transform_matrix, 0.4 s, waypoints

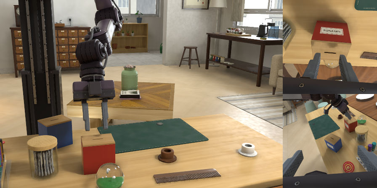R 363 -162 298, 9 90 -43, 97 -17 -16, 110. L 537 230 118, 44 4 -90, -10 99 0, 37. Base. Camera 1317 220 419, -95 16 -26, 16 99 1
right matrix: 0.218 0.972 0.089 0.363 0.406 -0.173 0.897 -0.162 0.887 -0.160 -0.433 0.298; gripper: 0.110
left matrix: -0.891 -0.100 0.443 0.537 -0.089 0.995 0.045 0.230 -0.445 0.000 -0.895 0.118; gripper: 0.037
base: 0.000 0.000 0.000

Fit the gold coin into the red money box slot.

right matrix: 0.217 0.972 0.090 0.362 0.408 -0.174 0.896 -0.162 0.887 -0.158 -0.434 0.298
left matrix: -0.764 -0.101 0.637 0.501 -0.078 0.995 0.064 0.227 -0.640 -0.001 -0.768 0.171; gripper: 0.074
